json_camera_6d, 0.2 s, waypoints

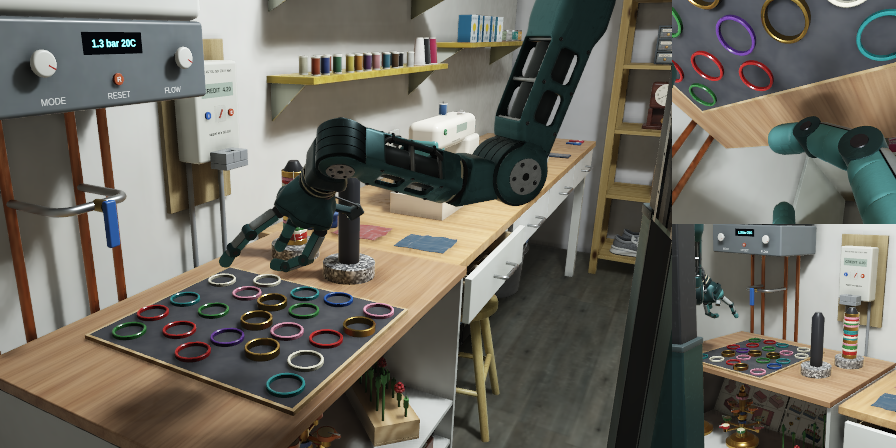R -94 65 939, -44 83 35, -2 39 -92, 94, tips 0 -80 153, -2 -1 144, -73 42 153. Base. Camera 523, 0 -96 -30
{"arm": {"position": [-0.094, 0.065, 0.939], "rotation": [0.899, 0.411, 0.154, -0.018, 0.386, -0.922], "gripper": 0.094, "thumb": [0.000, -0.080, 0.153], "index": [-0.002, -0.001, 0.144], "middle": [-0.073, 0.042, 0.153]}, "base": [0.000, 0.000, 0.000]}

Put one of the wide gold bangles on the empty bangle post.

{"arm": {"position": [-0.094, 0.068, 0.939], "rotation": [0.899, 0.411, 0.153, -0.019, 0.386, -0.922], "gripper": 0.095, "thumb": [0.000, -0.080, 0.153], "index": [-0.001, -0.001, 0.144], "middle": [-0.073, 0.042, 0.153]}, "base": [0.000, 0.000, 0.000]}
